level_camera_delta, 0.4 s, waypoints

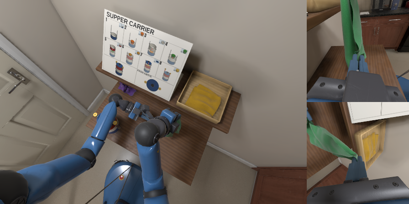R 110 609 199, 55 68 48, 33 -70 63, 2. L 4 805 244, 88 29 -38, -46 26 -85, 7. Base. Camera 1037, 2 92 40, 100 -2 0

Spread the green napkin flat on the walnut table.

R500500500500500500501 L500499500500500500508 B500500500
